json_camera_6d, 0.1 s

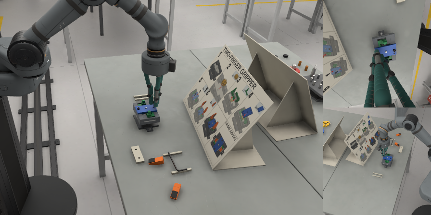R -26 -22 1227, -3 82 57, -67 40 -63, 12. Base. Camera 777, 6 -82 -57
{"arm": {"position": [-0.026, -0.022, 1.227], "rotation": [0.745, 0.397, -0.535, -0.666, 0.404, -0.627], "gripper": 0.012}, "base": [0.000, 0.000, 0.000]}

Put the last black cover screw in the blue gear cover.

{"arm": {"position": [-0.026, -0.018, 1.230], "rotation": [0.745, 0.397, -0.536, -0.666, 0.405, -0.626], "gripper": 0.009}, "base": [0.000, 0.000, 0.000]}
